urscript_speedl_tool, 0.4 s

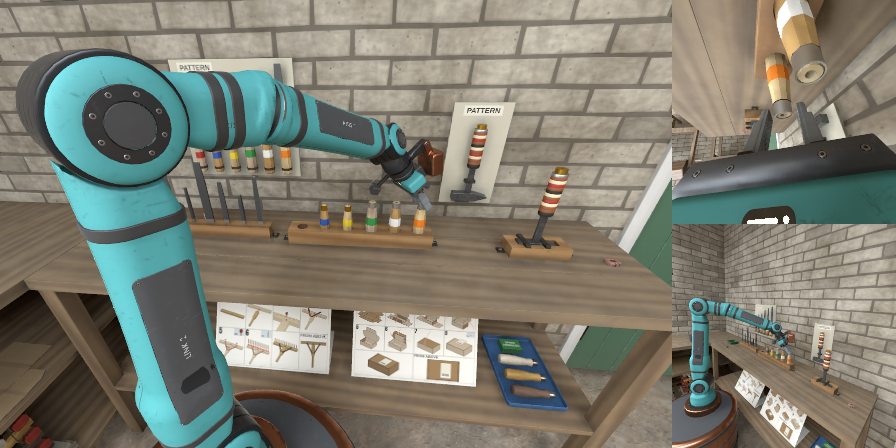R 240 369 768, 56 80 21, -36 0 93, 35. Camera 507, -1 49 87, 100 1 0

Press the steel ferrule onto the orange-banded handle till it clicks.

speedl(in_tool([-0.021, 0.001, -0.028, 0.00, 0.33, 0.00]), a=5)
rq_move(174)
